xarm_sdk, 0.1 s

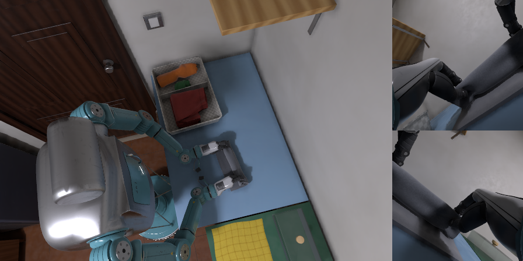R 553 -98 854, 84 1 -55, 55 0 84, 7, tips 16 31 124, 22 52 126, 9 53 128. L 551 83 854, 84 0 -54, -54 0 -84, 8, tips 17 -28 125, 22 -51 126, 8 -50 127. Base. Camera 363 -256 2044, 5 37 -93, 95 -32 -7
right.set_servo_cartesian([553.4, -97.5, 854.3, 123.3, -0.2, 90.3])
right.set_gripper_position(59)
right.move_thumb(16.2, 31.0, 124.2)
right.move_index(22.4, 51.8, 126.1)
right.move_middle(9.0, 53.5, 128.2)
left.set_servo_cartesian([550.6, 82.8, 854.3, -123.0, -0.2, -90.0])
left.set_gripper_position(69)
left.move_thumb(16.6, -27.8, 125.3)
left.move_index(21.7, -50.8, 125.8)
left.move_middle(7.9, -50.3, 127.4)
base.move(0.0, 0.0, 0.0)

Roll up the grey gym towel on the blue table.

right.set_servo_cartesian([550.0, -98.5, 853.5, 122.6, -0.1, 90.3])
right.set_gripper_position(0)
right.move_thumb(17.6, 58.9, 113.8)
right.move_index(18.6, 32.0, 116.7)
right.move_middle(5.2, 38.7, 120.2)
left.set_servo_cartesian([547.2, 84.0, 854.0, -122.5, -0.2, -89.5])
left.set_gripper_position(4)
left.move_thumb(17.9, -59.7, 113.3)
left.move_index(18.8, -30.8, 116.4)
left.move_middle(4.8, -38.3, 120.4)
base.move(0.1, 0.0, 0.0)
